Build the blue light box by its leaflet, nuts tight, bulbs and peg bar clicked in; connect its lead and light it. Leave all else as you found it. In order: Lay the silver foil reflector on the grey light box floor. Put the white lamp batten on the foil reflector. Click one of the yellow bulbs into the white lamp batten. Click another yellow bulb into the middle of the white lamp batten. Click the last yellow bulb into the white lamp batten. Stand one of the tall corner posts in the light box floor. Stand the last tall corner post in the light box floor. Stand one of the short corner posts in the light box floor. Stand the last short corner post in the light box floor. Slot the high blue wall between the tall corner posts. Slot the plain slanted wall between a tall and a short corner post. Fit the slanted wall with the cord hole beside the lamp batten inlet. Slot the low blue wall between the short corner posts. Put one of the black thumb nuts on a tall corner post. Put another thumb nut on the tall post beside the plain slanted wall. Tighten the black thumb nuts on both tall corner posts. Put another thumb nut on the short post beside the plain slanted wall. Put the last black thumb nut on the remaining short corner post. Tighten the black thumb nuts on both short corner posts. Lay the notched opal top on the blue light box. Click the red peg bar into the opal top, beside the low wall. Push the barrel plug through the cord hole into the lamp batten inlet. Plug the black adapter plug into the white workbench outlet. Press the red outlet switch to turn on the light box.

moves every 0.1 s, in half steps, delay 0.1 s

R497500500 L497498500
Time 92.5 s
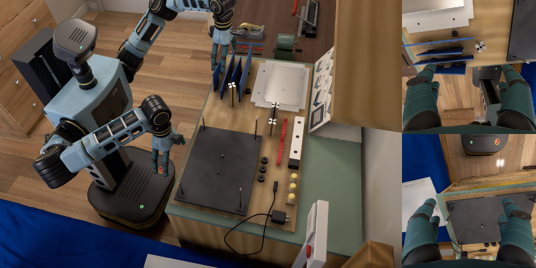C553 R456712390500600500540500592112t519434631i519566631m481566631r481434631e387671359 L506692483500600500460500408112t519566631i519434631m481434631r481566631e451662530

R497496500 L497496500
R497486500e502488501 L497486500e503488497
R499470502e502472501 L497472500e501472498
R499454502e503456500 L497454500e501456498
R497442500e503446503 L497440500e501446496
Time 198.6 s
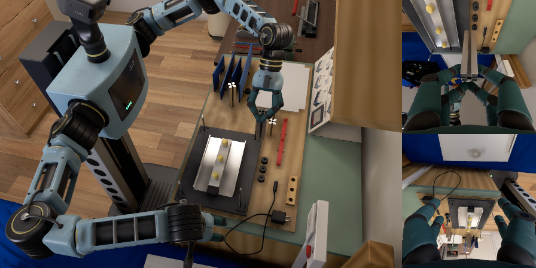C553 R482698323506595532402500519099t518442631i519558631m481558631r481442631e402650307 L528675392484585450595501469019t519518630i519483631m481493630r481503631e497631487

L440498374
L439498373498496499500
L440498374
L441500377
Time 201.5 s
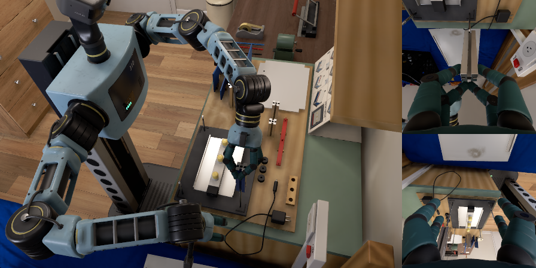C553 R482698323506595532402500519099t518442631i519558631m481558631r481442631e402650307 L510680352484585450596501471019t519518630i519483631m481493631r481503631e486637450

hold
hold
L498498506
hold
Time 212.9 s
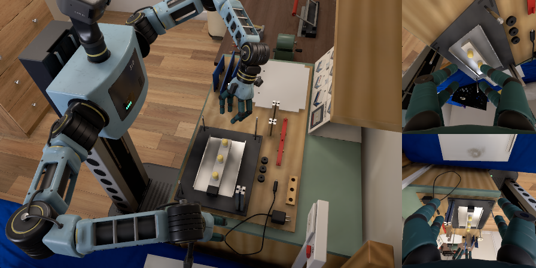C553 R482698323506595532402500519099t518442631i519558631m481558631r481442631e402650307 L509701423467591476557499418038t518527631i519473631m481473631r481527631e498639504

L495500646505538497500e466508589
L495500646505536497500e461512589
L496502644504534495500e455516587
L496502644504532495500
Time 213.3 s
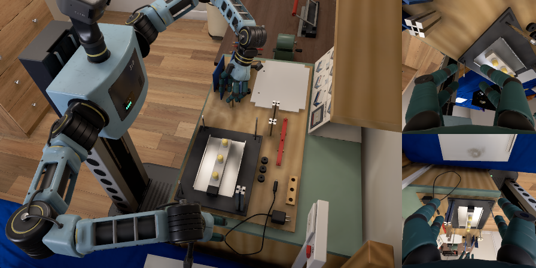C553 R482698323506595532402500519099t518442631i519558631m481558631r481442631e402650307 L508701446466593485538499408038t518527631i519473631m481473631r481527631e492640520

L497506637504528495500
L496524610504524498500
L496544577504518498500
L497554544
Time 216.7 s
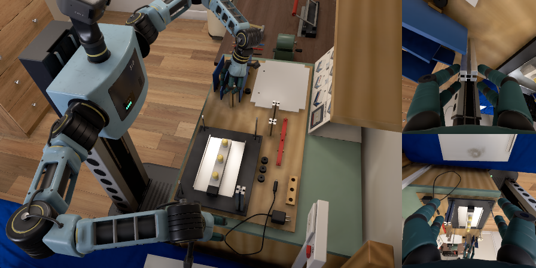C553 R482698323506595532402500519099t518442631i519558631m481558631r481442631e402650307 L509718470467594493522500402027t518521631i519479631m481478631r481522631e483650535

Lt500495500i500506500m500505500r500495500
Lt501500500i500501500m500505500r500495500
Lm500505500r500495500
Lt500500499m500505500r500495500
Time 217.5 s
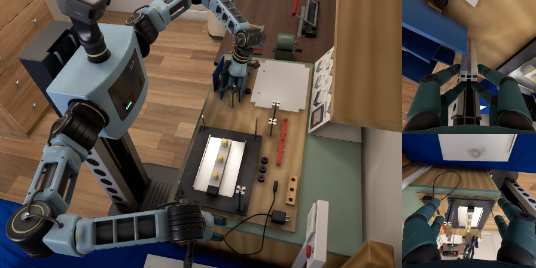C553 R482698323506595532402500519099t518442631i519558631m481558631r481442631e402650307 L509718470467594493522500402024t518520631i519480632m481490631r481511631e483650535

Lm500505500r500495500
Li500503499m500501499r500499499
Lt500493498i500512496m500509495r500490495
Lt500487495i500521491m500518490r500482489
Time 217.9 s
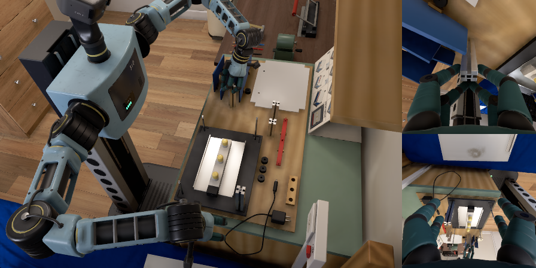C553 R482698323506595532402500519099t518442631i519558631m481558631r481442631e402650307 L509718470466594493522500402022t518519631i519481631m481494630r481507631e483650535

Lt500483493i500526488m500522486r500477486
L497498500
Lm500521487
hold
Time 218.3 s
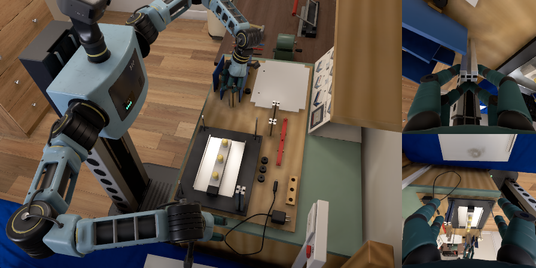C553 R482698323506595532402500519099t518442631i519558631m481558631r481442631e402650307 L509719470466594493522500402019t518518630i519482631m481495629r481505630e483650535

hold
L500468497500502500500e501484496
L503440487500504500500e506472487
L513418459500512500500
L520412428500522500500
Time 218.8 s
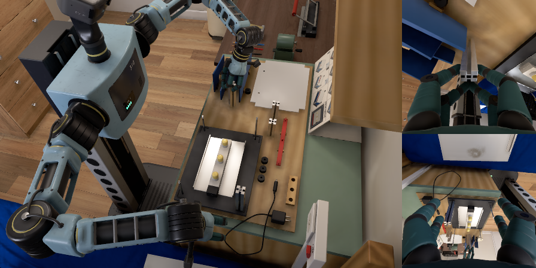C553 R482698323506595532402500519099t518442631i519558631m481558631r481442631e402650307 L509715470466594493521500402019t518517630i519482631m481495629r481505630e483648535

L527414403500530500500
L530416393500536500500
L531418389500540500500
L530420390498540499500
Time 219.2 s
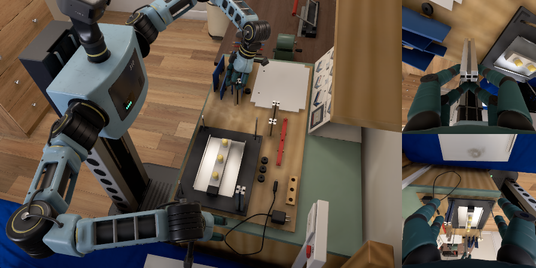C553 R482698323506595531402500519099t518442631i519558631m481558631r481442631e402650307 L513700456466594498506500400019t518517630i519482631m481495629r481505630e491640522

L529420392498540499500
L528424396498536499500
L525430407498530499500e511476375
L522442420498524499500
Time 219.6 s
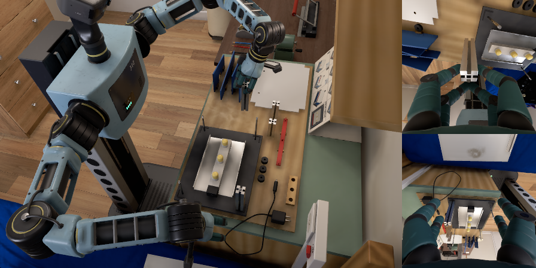C553 R482698323506595531402500519099t518442631i519558631m481558631r481442631e402650307 L519686436466594507481500402019t518517630i519482631m481495629r481505630e498635495

L515456440498516499500
L513472459498510499500
L508484478
hold
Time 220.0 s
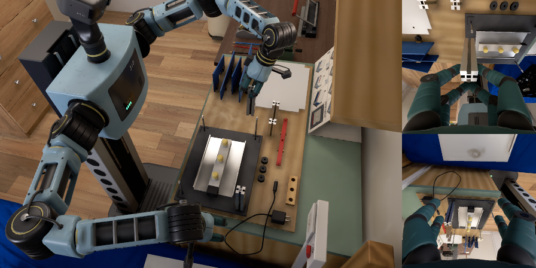C553 R482698322506595532402500519099t518442631i519558631m481558631r481442631e402650307 L522679426467594510472500404019t518517630i519482631m481495629r481505630e497633485

hold
L499498502
hold
hold
hold
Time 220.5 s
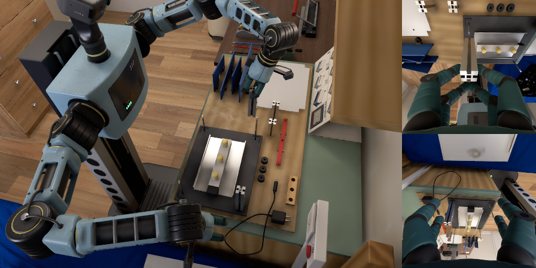C553 R482698323506595532402500519099t518442631i519558631m481558631r481442631e402650307 L523678425467594510472500404019t518517630i519482631m481495629r481505630e497633483

hold
hold
hold
L498498506
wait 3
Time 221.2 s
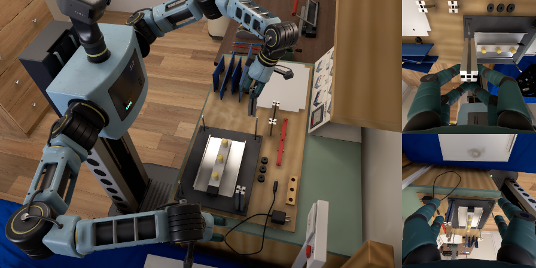C553 R482698323506595532402500519099t518442631i519558631m481558631r481442631e402650307 L523678425467594510472500404019t518517630i519482631m481495629r481505630e497633483

hold
L511504499501502498500
L523508493
L526516493
L519520495501500498500
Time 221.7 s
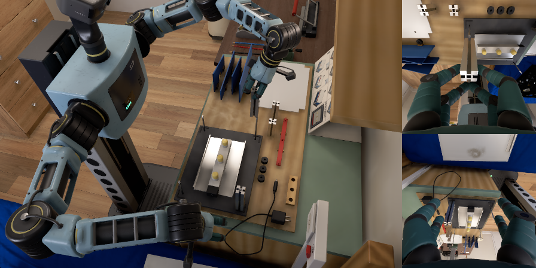C553 R482698323506595532402500519099t518442631i519558631m481558631r481442631e402650307 L525679424467594510471500404019t518517630i519482631m481495629r481505630e497634481

hold
hold
hold
L497500503
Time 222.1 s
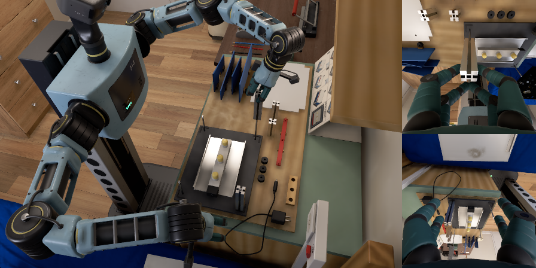C553 R482698323506595532402500519099t518442631i519558631m481558631r481442631e402650307 L527682424468594511471501404019t518517630i519482631m481495629r481505630e498636478

hold
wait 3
L497500503
L497504503
L497508503
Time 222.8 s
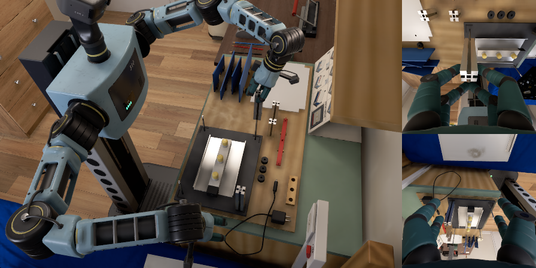C553 R482698323506595532402500519099t518442631i519558631m481558631r481442631e402650307 L527682424468594511471501404019t518517630i519482631m481495629r481505630e498636478

L497508503
L497508503
L497508503
hold
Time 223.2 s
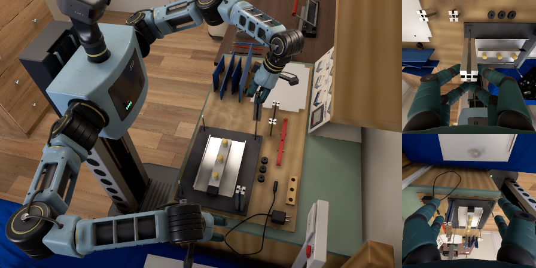C553 R482698323506595532402500519099t518442631i519558631m481558631r481442631e402650307 L527683424468594511471501404019t518517630i519482631m481495629r481505630e498636479

hold
hold
hold
L497516503
L497534503
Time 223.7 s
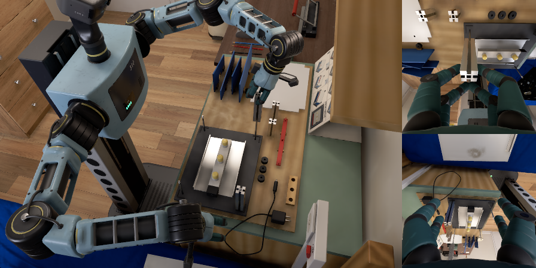C553 R482698323506595532402500519099t518442631i519558631m481558631r481442631e402650307 L527684424468594511471501404019t518517630i519482631m481495629r481505630e498637479

L499550504
L499566504
L502576504
L502576504
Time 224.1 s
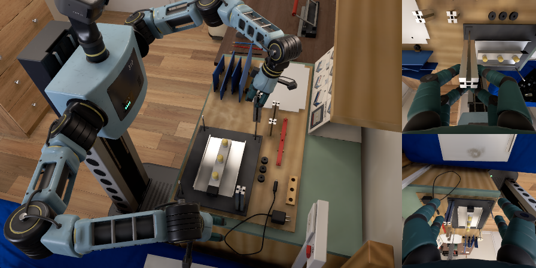C553 R481697323506595532402500519099t518442631i519558631m481558631r481442631e402649307 L527689424469594511471501404018t518517629i519482630m481495629r481505630e499639480

L499576504
L497566503
L496558502
L495558503e504522495
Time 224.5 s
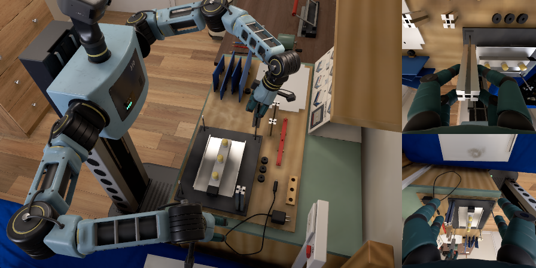C553 R483698323506595532402500519099t518442631i519558631m481558631r481442631e402650307 L528702424468594511471501404019t518517629i519482630m481495629r481505630e500644480

L496554502
L497548500
L497530500
L497514503
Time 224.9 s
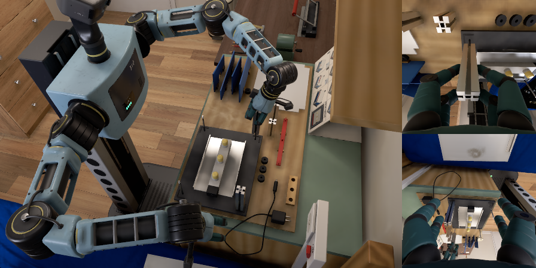C553 R482698323506595532402500519099t518442631i519558631m481558631r481442631e402650307 L527711424468594511471501404019t518517629i519482630m481495629r481505630e501647480

hold
hold
hold
hold
L499502502
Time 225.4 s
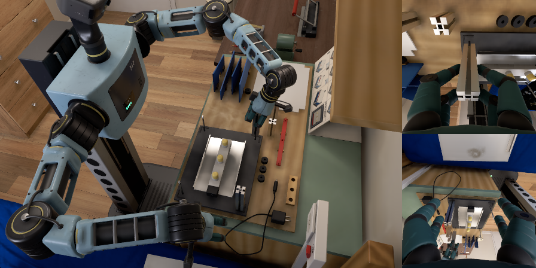C553 R482698323506595532402500519099t518442631i519558631m481558631r481442631e402650307 L527713424468594511471501404019t518517629i519482630m481495629r481505630e501648480

L497506503
L497508503
L497510503
L499508502
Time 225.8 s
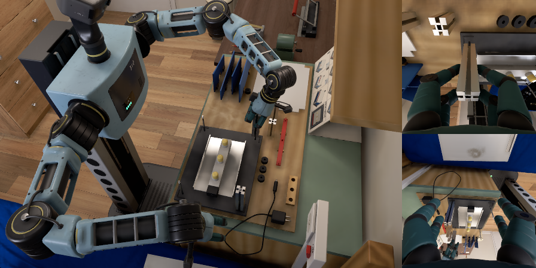C553 R482698323506595532402500519099t518442631i519558631m481558631r481442631e402650307 L527714424468594511471501404019t518517629i519482630m481495629r481505630e501649480

L499508502
hold
L497502503
hold
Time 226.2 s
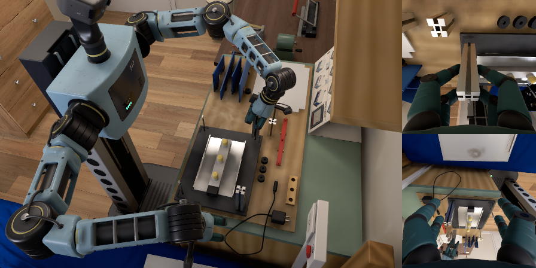C553 R482698323506595532402500519099t518442631i519558631m481558631r481442631e402650307 L527716423468594511471501404019t518517629i519482630m481495629r481505630e501650480

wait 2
L499504502
L499514502
L499522502
L497526503500498500500
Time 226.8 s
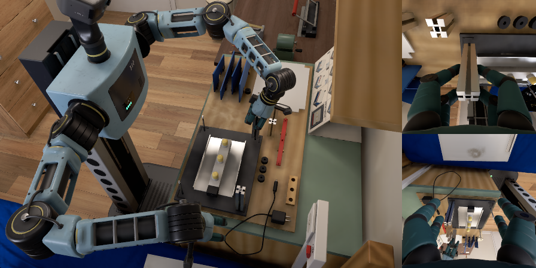C553 R482698323506595532402500519099t518442631i519558631m481558631r481442631e402650307 L527717423468594511471501404019t518517629i519482630m481495629r481505630e501650480

L497522503
L497514503
L499506502498500499500
hold
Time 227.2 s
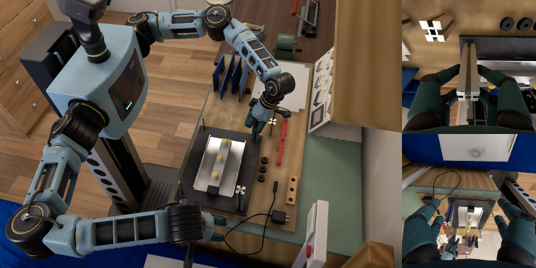C553 R482698323506595532402500519099t518442631i519558631m481558631r481442631e402650307 L527721423468594511472501404019t518517629i519482630m481495629r481505630e502652479

hold
hold
hold
L497502503
L497506503
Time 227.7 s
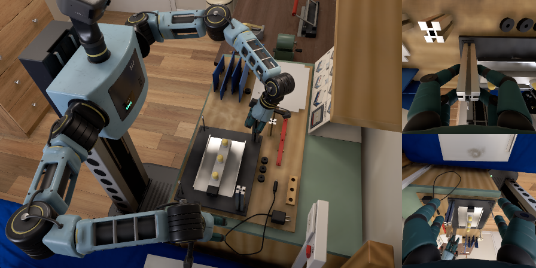C553 R482698323506595532402500519099t518442631i519558631m481558631r481442631e402650307 L527721423468594510472501404019t518517629i519482631m481495629r481505630e502652479

L497510503
L499510502
L499510502
hold
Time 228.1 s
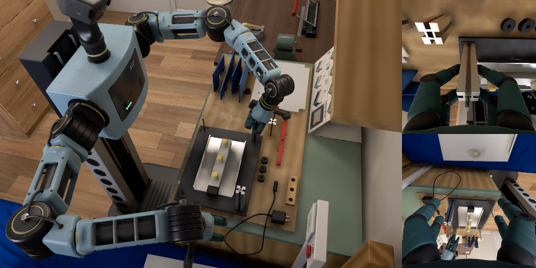C553 R482698323506595532402500519099t518442631i519558631m481558631r481442631e402650307 L527723423468594510472501404019t518517629i519482630m481495629r481505630e502653479

hold
L499498502
hold
hold
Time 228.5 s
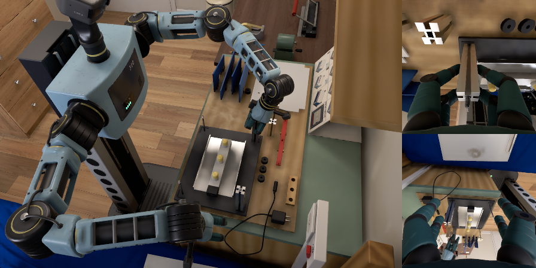C553 R482698323506595532402500519099t518442631i519558631m481558631r481442631e402650307 L527723423468594510472501404019t518517629i519482630m481495629r481505630e502653479

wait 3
L497500503t500490497i500518493m500515492r500484492
Lt500497499i500505498m500505498r500495498
Lt500501500i500499500m500499500r500501500
Lt500503500i500497500m500497500r500503500
Lt500505500i500495500m500494500r500506500
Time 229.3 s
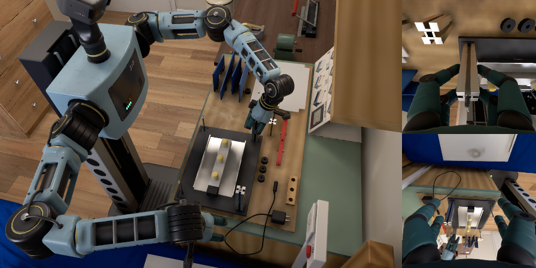C553 R482698323506595532402500519099t518442631i519558631m481558631r481442631e402650307 L527723423468594510472501404022t518518630i519480631m481493630r481507630e502653479

Lt500512501i500489500m500482501r500518501
Lt500509501i500492500m500483501r500517501
Lt500503501i500497500m500487501r500513500
Li500501500m500493500
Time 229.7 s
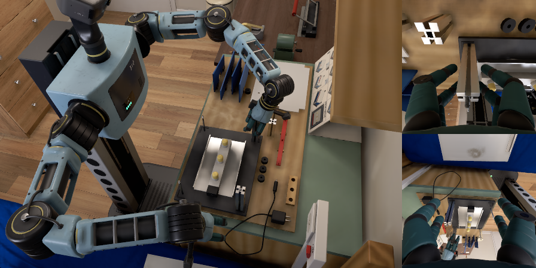C553 R482698323506595532402500519099t518442631i519558631m481558631r481442631e402650307 L527723423468594510472501404041t518529631i519471631m481478631r481522631e502653479

Lr500503500
hold
hold
L499470502
L499440504
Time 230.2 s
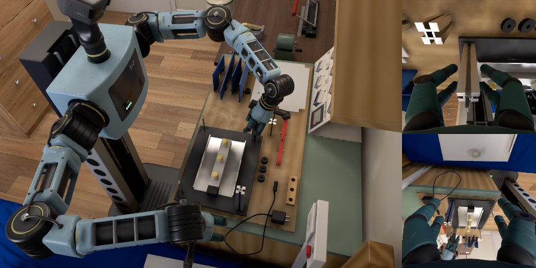C553 R482698323506595532402500519099t518442631i519558631m481558631r481442631e402650307 L527723423468594510472501404038t518527631i519473631m481473631r481526631e502653479

L504406508
L509390518
L526400541
L545422568
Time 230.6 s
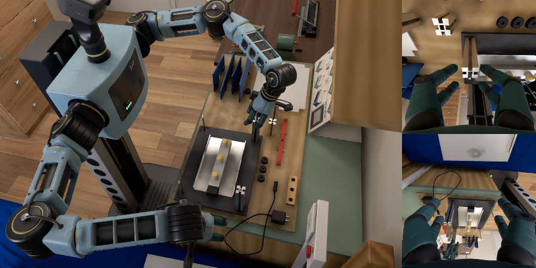C553 R482698323506595532402500519099t518442631i519558631m481558631r481442631e402650307 L528710424468594510472501404038t518527631i519473631m481473631r481527631e501647481

L565454592500500503500
L573480603
L576500609
L573514606
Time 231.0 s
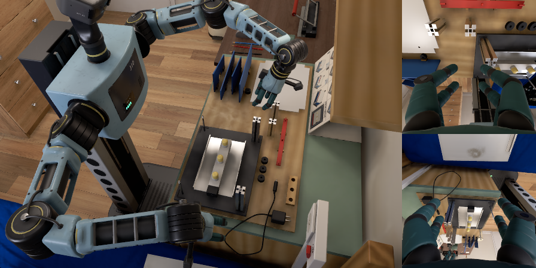C553 R482698323506595532402500519099t518442631i519558631m481558631r481442631e402650307 L537700437468594510472500404038t518527631i519473631m481473631r481527631e501644486

L560544591500500500500
L542572568
L523590542
L509590520
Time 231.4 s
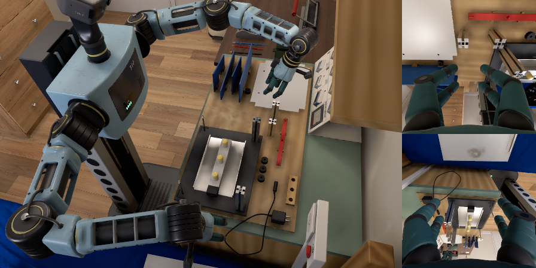C553 R482698323506595532402500519099t518442631i519558631m481558631r481442631e402650307 L548706452467594509472499404038t518527631i519473631m481473631r481527631e502649489

L502572507
L499554502
L499532502
hold
